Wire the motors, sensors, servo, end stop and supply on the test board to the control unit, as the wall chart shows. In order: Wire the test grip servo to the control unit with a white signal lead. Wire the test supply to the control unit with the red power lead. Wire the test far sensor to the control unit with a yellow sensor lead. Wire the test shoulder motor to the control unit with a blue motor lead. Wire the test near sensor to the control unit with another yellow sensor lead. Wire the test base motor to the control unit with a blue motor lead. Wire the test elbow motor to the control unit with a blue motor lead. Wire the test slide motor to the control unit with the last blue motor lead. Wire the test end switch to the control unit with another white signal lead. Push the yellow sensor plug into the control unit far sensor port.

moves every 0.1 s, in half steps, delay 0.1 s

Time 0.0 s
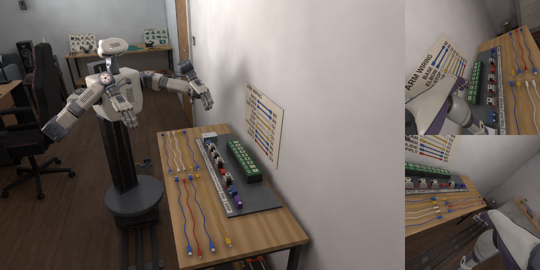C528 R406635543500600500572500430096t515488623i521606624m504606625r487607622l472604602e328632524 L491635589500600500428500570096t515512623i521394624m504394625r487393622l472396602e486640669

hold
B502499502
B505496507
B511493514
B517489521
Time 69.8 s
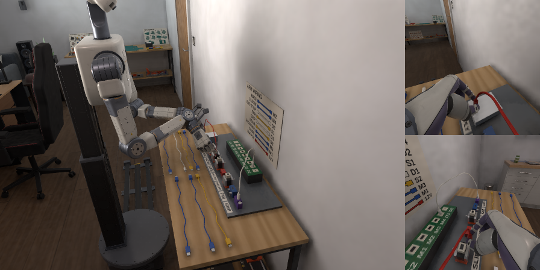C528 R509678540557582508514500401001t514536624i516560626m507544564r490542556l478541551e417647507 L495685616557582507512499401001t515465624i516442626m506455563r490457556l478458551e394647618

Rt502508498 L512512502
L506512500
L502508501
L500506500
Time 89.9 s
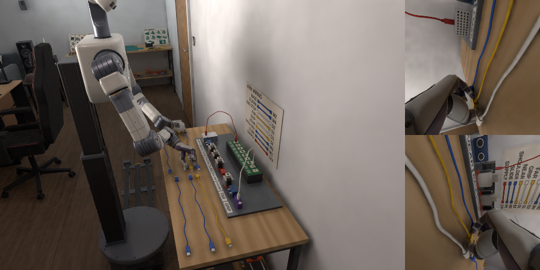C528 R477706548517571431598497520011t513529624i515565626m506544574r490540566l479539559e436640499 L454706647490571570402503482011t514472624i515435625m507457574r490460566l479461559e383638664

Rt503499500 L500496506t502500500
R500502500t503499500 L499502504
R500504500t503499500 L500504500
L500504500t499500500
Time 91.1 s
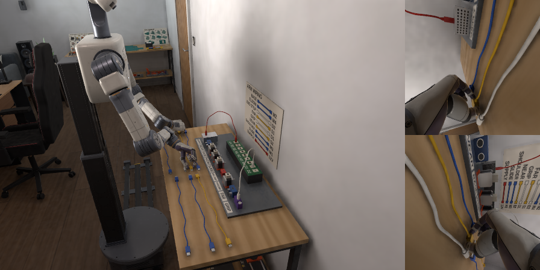C528 R477706548517571431598497520007t513530625i515562626m506544574r490540566l479539559e436640499 L454706648489571570402503482007t513469625i515438626m507457574r490460566l479461559e382638665

Rt502504500i501493500 Lt502494498i501505498
Rt502510497i501490497m500500499r500500499 Lt503485495i502514495m500500498r500499498l500499498
Rt503519493i503482492m500500497r500500497l500500498 Lt504477491i504522491m500500497r500500497l501500497
Rt504526489i505475488 Lt503482494i503516494m500500497r500500497l501500497
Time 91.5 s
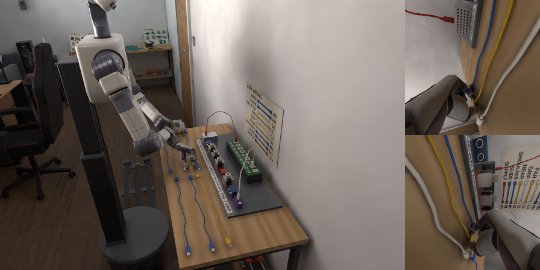C528 R477706548517571431598497521004t514533625i515560626m506544574r490540566l479539559e436640499 L454706648489571570402503482004t513467624i516440625m507457573r490460565l479461558e382638665

Rt504524490m500500497r500500497l501500497 Lt503481493i503518493m500500497r500500497l501500498
Rt504524491i505474489m500500497r500500497 Lt504479492i503520492m500500497r500500497l500500498
Rm500500497r500500497l501501498 Lt504477491i504523490m500500497r500500497l500500498
Rm500500497r500500497l500500498 Li503522490m500500497r500500497l500500498
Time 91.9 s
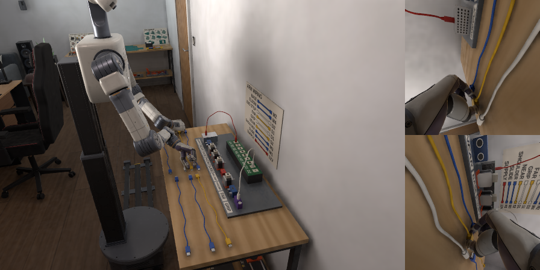C528 R477706548517571432598496521003t514534624i515560626m506544570r490540562l479539556e436640499 L454706649490570570402504482003t514466624i517440625m507457569r490460561l479461555e382638665

Lm500500497r500499497l500499498
Rm500500497r500501497l500500498 Lt504479492i504520492m500500497l500499498
R498498499 L501496498t504477491i504522491m500500497r500499498l500499498
R497490503m500500497r500501498l500501498 L502488494r500499499
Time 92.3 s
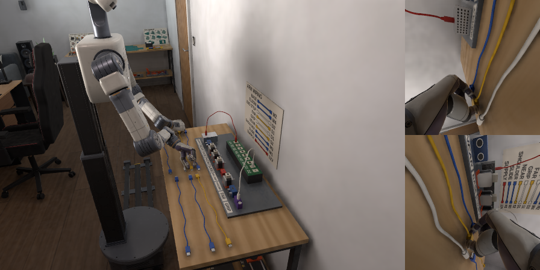C528 R477706548517571432598496521003t514534624i515560626m507544567r490541559l479540553e436640499 L454706648489570570402504482003t514466624i517440625m507456565r490459558l478460552e382638665

R498474508t503521493i504477491m500500497r499501498 L503472490i503523490m500499498l500499499
R498454512t502514496i503484495e513494498 L504452487500498500500t503484495i501516494r499499499e506494508
R502442513506506495500t502512497i502487496m500501498r500501499l500501499e514492494 L507442485495494494500t503490497i502510497m500499499r499499499l500499499
R505438510516512490500r500501499e509494490 L512438483490488484500r500499499
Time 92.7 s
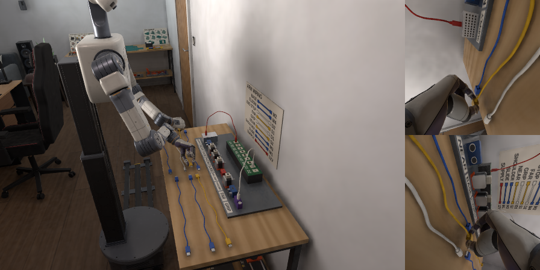C528 R477700550517571432598497520004t514533625i517560626m507544563r490542557l478541552e437640499 L454700646489571570402504481004t514466624i516440625m507456563r490458556l478459551e383637666

R510446503521518486500t502514496i501486495 L515446486486482479500t503488496i502511496r500498499
R513458498524522484500t502513496i501487496r500501499 L516458488482478476500t502489497i501510497
R514468496526524483500t503516495i503485495 L515468492483476474500
R514474494528524484500t502513496i502487496 L514472494482476471500
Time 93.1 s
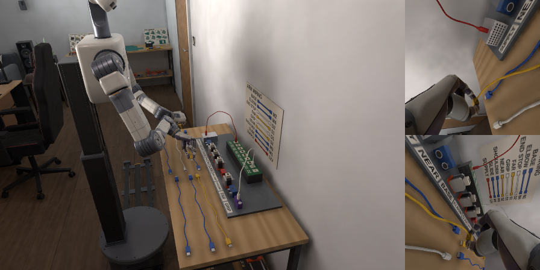C528 R479690551516579441599485506004t514533625i515560626m507545563r490543556l478542551e438639496 L457690643492579560406515468005t515467624i516440625m507455563r490457555l478458550e382637666

R514474494529522482500 L514474494482476471500
R514472494527522481500 L517474493481476473500t501490497i502511496
R512474495526522483500e473508492 L515474492483476474500
R513474493526522483500e459514496 L515472492483478474500
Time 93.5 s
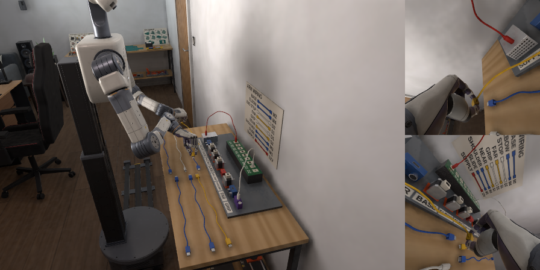C528 R481685550518588455596474487004t514533625i515560626m507545563r490543556l478542551e435639494 L461685642499587549417527450005t514467624i516440625m507455563r490457555l478458550e381639663

R513474493528522484500e453516498 L514472494481478473500
R513474493527524481500e451516502 L514474494481476473500
R512476495527524481500e451514508 L513476493482476471500
R512480495527522481500e449514509 L513480491484476472500
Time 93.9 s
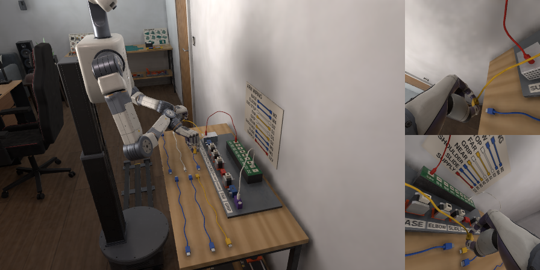C528 R484680550522593469589468467004t514533625i515560626m507545563r490543556l478542551e427642493 L464680640508592538432533434005t514467624i516440625m507455563r490457555l478458550e380640660

R512482495527522481500e448514513 L513484491483478474500
R509488497526522483500e454512515 L513488491481478473500
R507492498526524483500e467508511 L511492491481476473500
R507494498529524482500 L511494491481476473500
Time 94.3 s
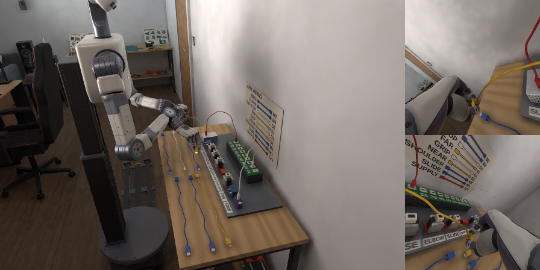C528 R487677549529594483578466447004t514533625i515560626m507545563r490543556l478542551e417645495 L467677638521593529451536421005t514467624i516440625m507455563r490457555l478458550e378642656

R509494499529522482500 L512496489481476473500
R509496499527522481500 L511496491482478471500
R508498500527522481500 L512496489484478472500e497508476
R508498500526524483500 L511496491483476474500e499508477
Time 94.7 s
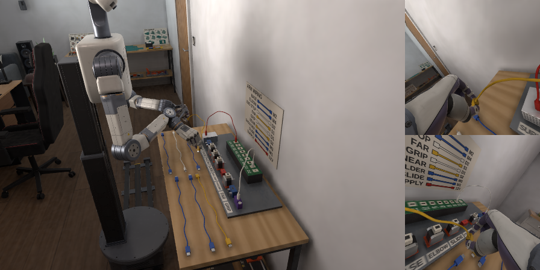C528 R489676549539592496564469430004t514533625i515560626m507545563r490543556l478542551e413646497 L470676636535591521471532410005t514467624i516440625m507455563r490457555l478458550e377644650

R508498500528522484500 L512496489481476473500
R509496499529522482500 L512498489481476473500
R507496498527522481500 L512498489481478473500
R506496500526524483500e493502508 L510498488481478473500
